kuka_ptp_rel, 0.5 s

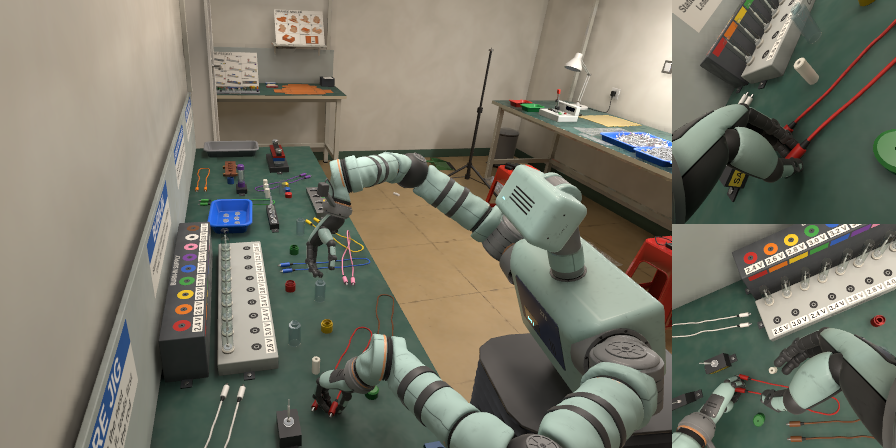R joints 135 61 -86 82 141 -86 135, 639 -57 239, -11 79 -61, 59 -44 -67, 30, tips 13 18 104, 20 61 105, 5 61 105. L joints 105 63 -79 107 83 -65 67, 624 98 13, 0 0 -100, -89 46 0, 10, tips 13 -27 105, 20 -51 107, 5 -49 106. Torso joints 68. Base. Camera 716 742 747, -11 -89 -45, -99 10 5

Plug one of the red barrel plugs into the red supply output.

R: GRIP(30.2)
L: PTP_REL {A1 -0.03, A2 -0.06, A3 -0.02, A4 0.02, A5 -0.08, A6 -0.01, A7 0.09}
L: GRIP(0.0)
L: SET_thumb({thumb_x 1.9, thumb_y -14.8, thumb_z -6.4})
L: SET_index({index_x -1.0, index_y 6.9, index_z -3.5})
L: SET_middle({middle_x -0.8, middle_y 5.7, middle_z -4.1})
